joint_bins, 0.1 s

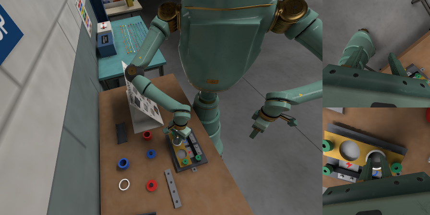R joints 60 29 -100 93 72 -84 130, 411 -146 55, 17 -9 -98, -50 -86 -1, 21. L joints 54 53 -82 118 90 -98 153, 337 225 142, -1 0 -100, 84 -54 0, 66. Torso joints 511. Base. Camera 802 -66 806, -61 -23 -76, -24 97 -10

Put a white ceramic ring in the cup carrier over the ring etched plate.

127 127 128 126 127 129 127 58 128 128 128 128 128 128 128 152 128 128 128 128
